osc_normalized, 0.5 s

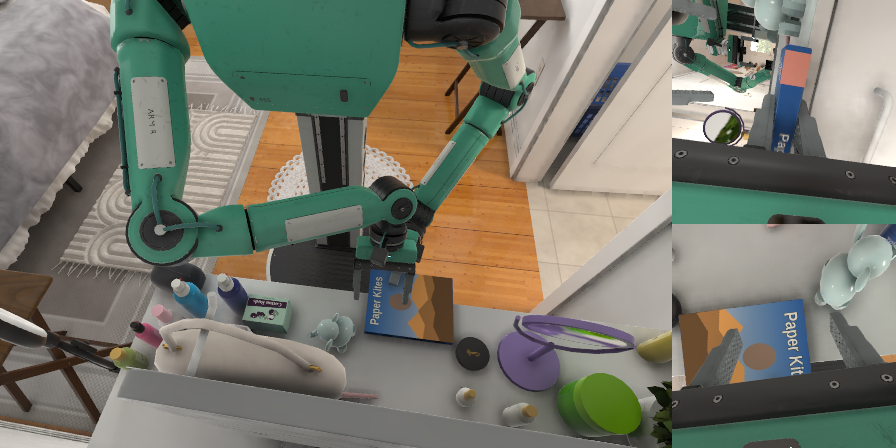R 377 177 114, 52 0 -86, 4 -100 3, 86. L 302 205 14, 98 -22 -1, -1 0 -100, 18. Camera 672 163 831, -53 -12 -84, -15 99 -5

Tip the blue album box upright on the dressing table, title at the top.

[-0.004, -0.527, 0.140, 0.031, -0.075, -0.441, -0.56, 0.034, 0.010, 0.266, -0.240, 0.002, -0.001, 1.00]
